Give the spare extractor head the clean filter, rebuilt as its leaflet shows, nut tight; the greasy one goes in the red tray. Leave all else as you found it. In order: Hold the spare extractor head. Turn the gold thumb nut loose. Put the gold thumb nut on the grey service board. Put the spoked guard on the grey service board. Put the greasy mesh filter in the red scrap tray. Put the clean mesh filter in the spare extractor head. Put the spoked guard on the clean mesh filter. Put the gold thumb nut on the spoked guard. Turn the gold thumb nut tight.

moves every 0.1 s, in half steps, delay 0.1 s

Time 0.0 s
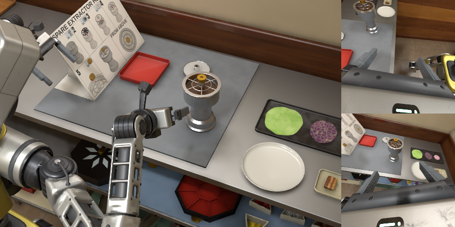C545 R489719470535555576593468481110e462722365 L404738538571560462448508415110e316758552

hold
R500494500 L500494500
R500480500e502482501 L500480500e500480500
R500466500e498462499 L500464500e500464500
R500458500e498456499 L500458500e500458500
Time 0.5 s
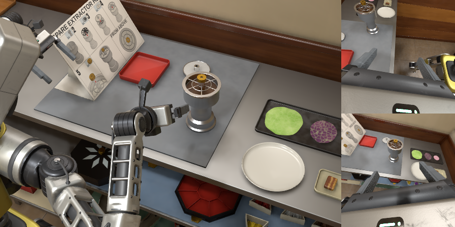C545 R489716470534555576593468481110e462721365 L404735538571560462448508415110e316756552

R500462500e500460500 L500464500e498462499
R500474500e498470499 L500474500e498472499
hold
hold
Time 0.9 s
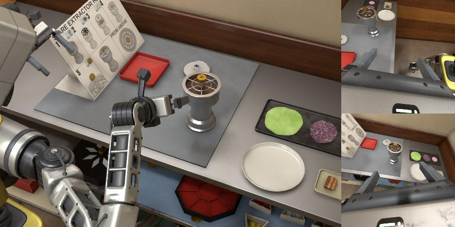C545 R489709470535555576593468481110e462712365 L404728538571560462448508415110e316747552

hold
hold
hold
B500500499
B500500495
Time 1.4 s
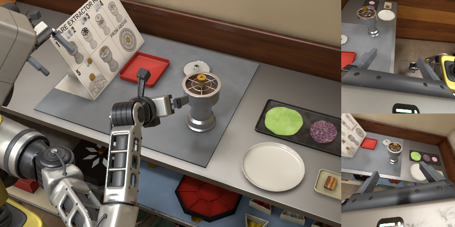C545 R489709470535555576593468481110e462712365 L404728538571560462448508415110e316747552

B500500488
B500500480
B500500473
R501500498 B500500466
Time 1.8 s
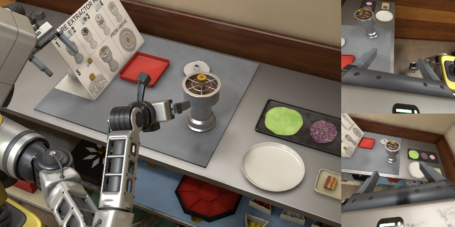C545 R490709463539555574592468476110e457712359 L410728536568560458443508418110e322747555

L501500498 B500500459
B500500453
B500500447
L502500501 B500500441
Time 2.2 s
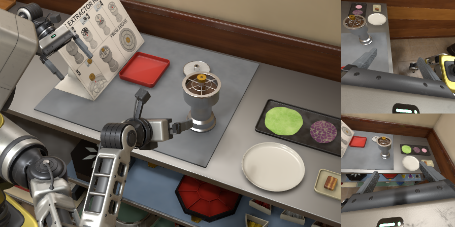C545 R492709448547555569588468465110e448712351 L421728530563560450434508426110e334747559

B500500436
R500500498 B499500432
B499500428
B500500424
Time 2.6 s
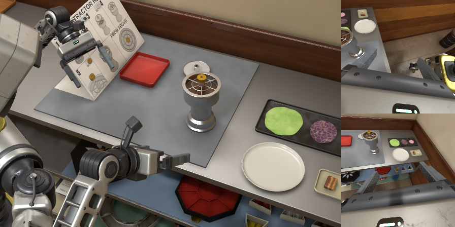C545 R490709422560555558579468448110e428712337 L437728517551560439420508441110e357747563

B500500421
R500500500 B500500420
B500500419
B500500418
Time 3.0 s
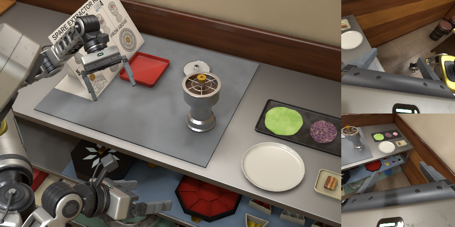C545 R479709389574555539562468429110e393712323 L454728495533560427407508465110e393747561

L500500500 B500500418
B500500419
B500500420
B499500422
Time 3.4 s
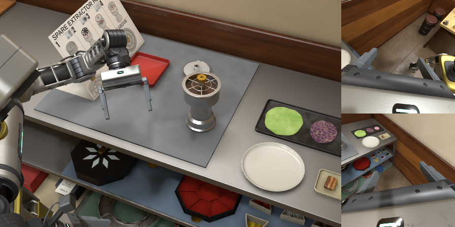C545 R465709366581555522545468417110e370712321 L464728475516560422401508486110e415747554

B499500426
B500500429
B500500433
B500500438
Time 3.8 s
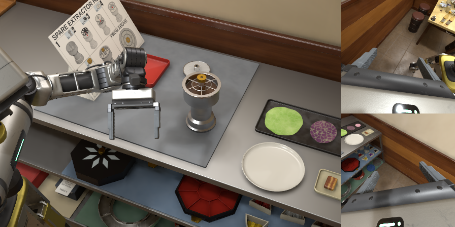C545 R442709344584555501523468408110e335712325 L468728450496560420401508511110e444747536

B500500443
R501500502 B500500449
B500500455
B500500461
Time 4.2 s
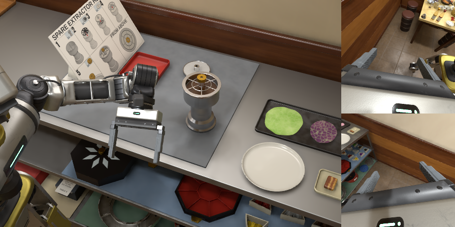C545 R427709334583555489509468406110e320712330 L468728435484560422404508525110e455747525

B500500468
L500500503 B500500476
B500500483
R503500500 B500500490
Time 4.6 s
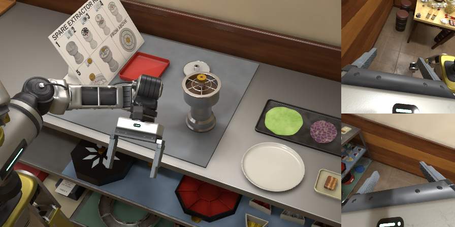C545 R417709330582555482500468405110e309712335 L467728426477560423406508534110e462747516

B500500498
R502500501 B503500508
B508500519
B512500530
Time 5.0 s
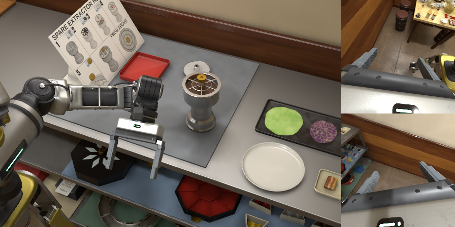C545 R420709330582555483502467405110e312712334 L468728428478560423406508532110e463747517

L503500503 B516501540
R501500501 B520501549
B524501557
B526501564
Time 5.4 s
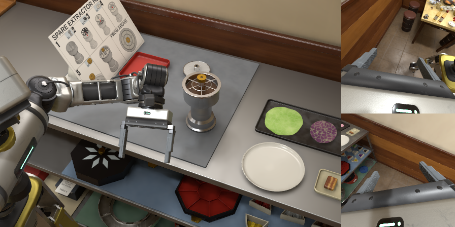C545 R445709337584555495516468407110e337712324 L478728441490560421402508518110e459747528

R503500500 B528502570
B530502574
B531502576
B531502577
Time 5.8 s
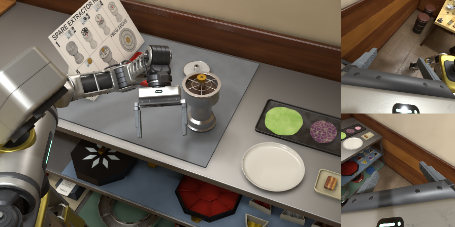C545 R480709354582555514536468413110e377712318 L489728462508560420400508496110e451747544

B531503577
B531503575
B529502571
B526501565
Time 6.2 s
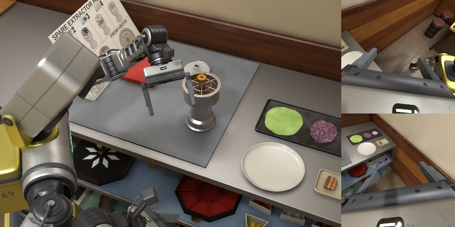C545 R507709377578555530553468422110e409712319 L494728484524560424403508476110e442747555

B523501558
B521501551
B517501543
B513500533
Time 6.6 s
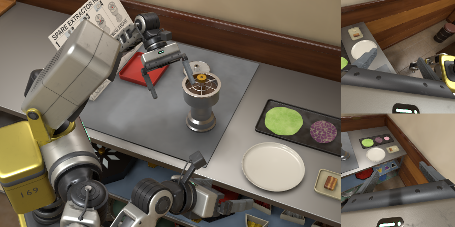C545 R527709399571555543566468432110e442712326 L495728503537560429409508459110e431747564

B509500521
R498500496 L500500496 B505500510
R498500496
hold
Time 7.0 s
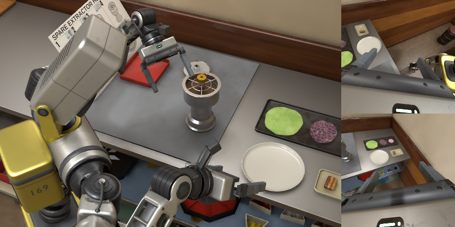C545 R532709407569555547570468436110e454712331 L495728509541560431411508454110e426747567

hold
hold
hold
E508499
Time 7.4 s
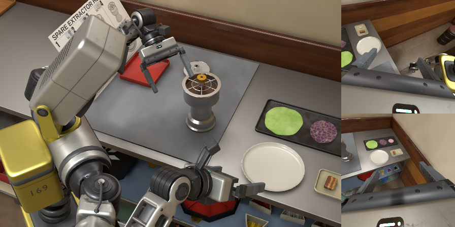C545 R532709407569555547570468436110e454712331 L495728509541560431411508454110e426747567

E530497
E561493
E594490
E621487
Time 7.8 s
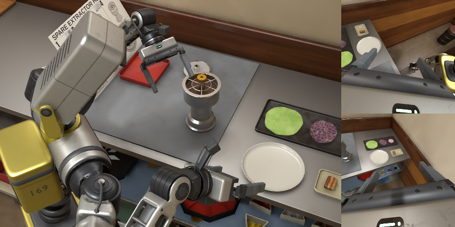C545 R532709407569555547570468436110e454712331 L495728509541560431411508454110e426747567

E639485
E647484
E643485
E627486
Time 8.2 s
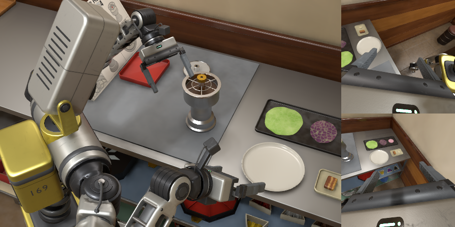C545 R532709407569555547570468436110e454712331 L495728509541560431411508454110e426747567

E602489
E568492
hold
hold
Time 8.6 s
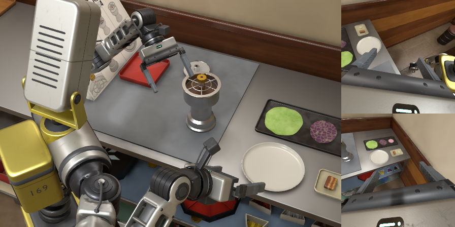C545 R532709407569555547570468436110e454712331 L495728509541560431411508454110e426747567

hold
hold
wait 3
R497510514503494501500 L505502507507502497460
R495520533508488503500 L512504517518504490460
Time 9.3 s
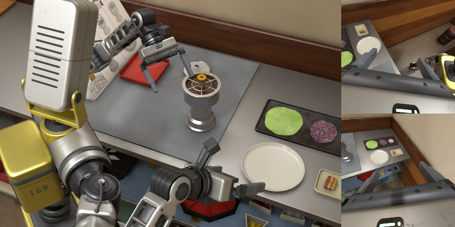C545 R532709407569555548570468436110e454712331 L495728509541560431411508455110e427747567

R494534555515480504500 L519506529529506485460
R491546574519472505500 L527510541540510482489
R488554586522466506500 L534512553554518483500
R485556590525464507500 L538514562564526487500
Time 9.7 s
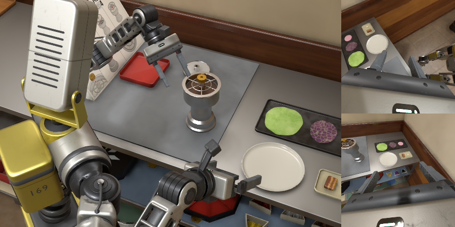C545 R530717421557550565581477446110e459715331 L499730516544571445411529466060e430741567

R485556590525464507500 L538514566567534494500e530432500
R483556590523466507500 L535512565564540502500e524420500
R485556590520470506500 L535512565559544511500e524406496
R487556589517474504500 L533512564554550518500e527398486
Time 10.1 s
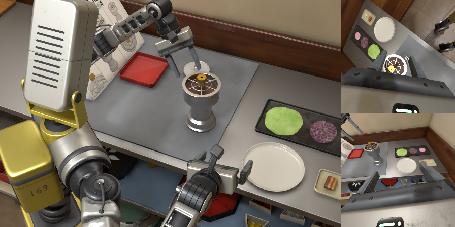C545 R527728438537540584593489464110e468717332 L507733529537588471408539503060e435729567

R488558588512482503500 L529514561544554526500e532404473
R488558588508488503500 L524516555536552532500e537416460
R490556587507490501500 L518518542524544529500e539440459
R488554586507490501500 L513522529515534524500e532464464
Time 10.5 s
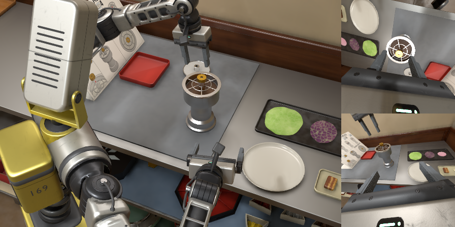C545 R524742460522532592598494479110e493723342 L514736543509600496415510552060e444706559

R486554587507490501500 L511538521507520512500e521492482
R488556588507492501500 L511544515
R491556589507492501500 L506536508
R490556587506492504500 L501518502500500500500
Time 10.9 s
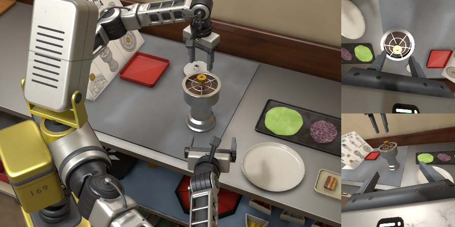C545 R521753477515527595599496486110e505733353 L516743547500600500422500563060e447706557

R491554585505490502500 L499506498
R492554586507490501500 L500502500
R490556587507492501500
R490556587507492501500
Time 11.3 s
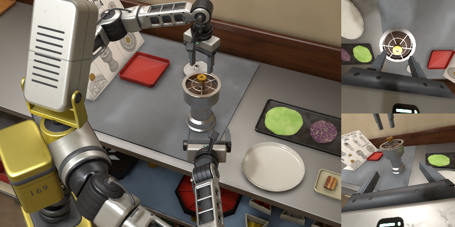C545 R519765497507522597600498494110e513749371 L516746548500600500422500563060e447707557

R494558586505492502500
R496558585505494502500
R498556580
R500554570500500500500
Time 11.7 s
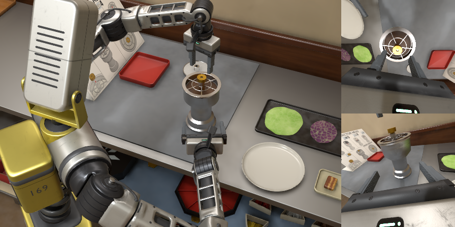C545 R516779518500517599600500500110e514762394 L516746548500600500422500563060e447707557

R501542552
R504526533
R502512514
R502504504
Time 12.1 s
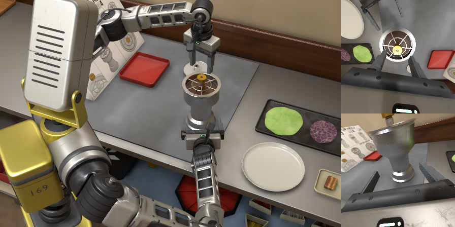C545 R516787528500517599600500500110e513764402 L516746548500600500422500563060e446707557

hold
hold
R501502513 L500510500500506500500
R500506526 L501520497500512500500
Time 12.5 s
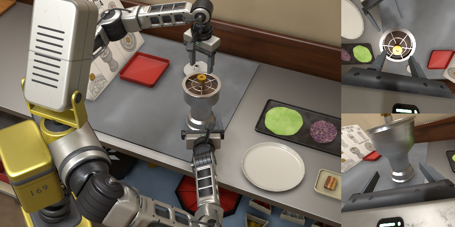C545 R516787528500517598600500500110e513765403 L516746548500600500423500563060e446707557

R502510545 L502526499500514500500
R503512557 L502526499500514500500
R502510558 L502524499500514500500
R501510552 L502520499500512500500
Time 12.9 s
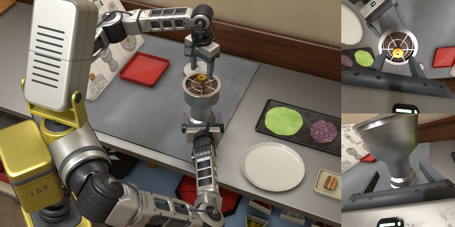C545 R517789539500517598600500500110e513764413 L517751547500600500430500571060e446709558

R500508546 L500512500500508500500
R500506539 L500504500
R500506530
R501504522
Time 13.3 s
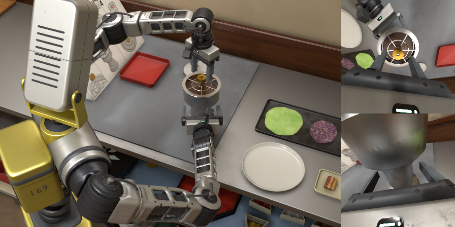C545 R517791549500517598600500500110e511762424 L517754548500600500433500575060e446711558

R501502513
hold
hold
hold
R500500500500500500460 L500506500500500500488
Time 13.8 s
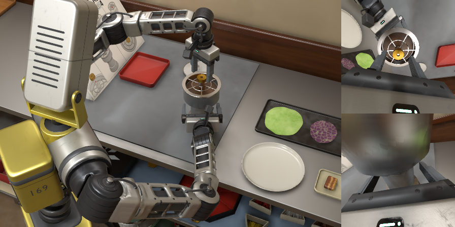C545 R517791551500517598600500500110e511762428 L517753547500600500433500574060e446711558

R500500500500500500460 L500512500
R500500500500500500460 L500516500
R500500500500500500460 L500516500
R500500500500500500490 L500514500
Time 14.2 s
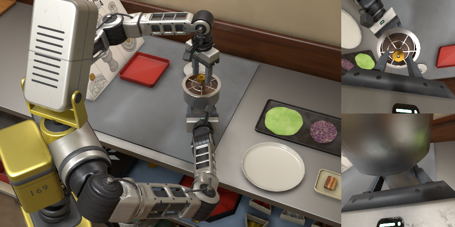C545 R517792551500517598600500500074e511762428 L517756547500600500433500575048e446712559

R500500500500500500490 L500512500
R500500500500500500490
hold
L500500500
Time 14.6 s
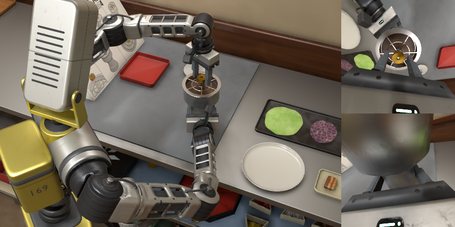C545 R517792551500517598600500500074e511762428 L517758547500600500433500574048e446713559

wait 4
L500502500500500500460
L500502500500500500460
L500502500500500500461
L500500500
hold
hold
L500500500500476500500
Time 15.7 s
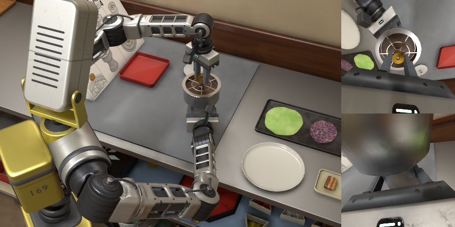C545 R517792551500517598600500500074e510762428 L517758547500600500433500574030e446713559

L500500500500434500500
L500500500500406500500
L500500500500398500500
L500500500500398500500
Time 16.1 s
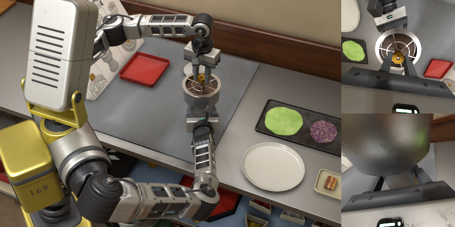C545 R517792551500517598600500500074e511762428 L517758547500600500408500540030e446713559

L500500500500398500500
L500500500500396500500
L500500500500396500500
L500500500500398500500
